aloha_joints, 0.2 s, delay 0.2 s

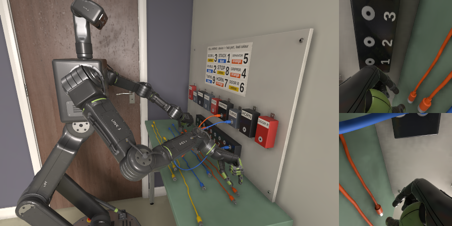R joints 34 34 -45 87 -12 -79 25, 574 -363 45, 5 -71 -70, 100 -1 8, 11, tips 15 28 124, 15 66 125, 7 43 74, -10 40 66, -21 39 60. L joints 65 28 -95 84 11 -89 56, 581 251 44, 8 71 -70, -100 2 -10, 12, tips 15 -28 124, 16 -65 126, 6 -43 74, -10 -40 66, -21 -39 59. Torso joints 446. Base. Camera 176 -890 497, 23 93 -29, 97 -24 2
[1.138, 0.497, -1.653, 1.458, 0.185, -1.547, 0.972, 0.12, 0.015, -0.028, 0.124, 0.016, -0.065, 0.126, 0.006, -0.043, 0.074, -0.010, -0.040, 0.066, -0.021, -0.039, 0.059, 0.599, 0.594, -0.783, 1.520, -0.205, -1.373, 0.440, 0.12, 0.015, 0.028, 0.124, 0.015, 0.066, 0.125, 0.007, 0.043, 0.074, -0.010, 0.040, 0.066, -0.021, 0.039, 0.060, 0.446, 0.000, 0.000, 0.000]

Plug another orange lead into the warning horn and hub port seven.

[1.137, 0.496, -1.654, 1.456, 0.184, -1.546, 0.973, 0.12, 0.016, -0.027, 0.124, 0.016, -0.065, 0.126, 0.006, -0.043, 0.074, -0.010, -0.040, 0.066, -0.021, -0.039, 0.059, 0.599, 0.594, -0.791, 1.505, -0.207, -1.352, 0.451, 0.11, 0.015, 0.029, 0.124, 0.016, 0.066, 0.126, 0.006, 0.043, 0.074, -0.010, 0.040, 0.065, -0.021, 0.039, 0.060, 0.447, 0.000, 0.000, 0.001]
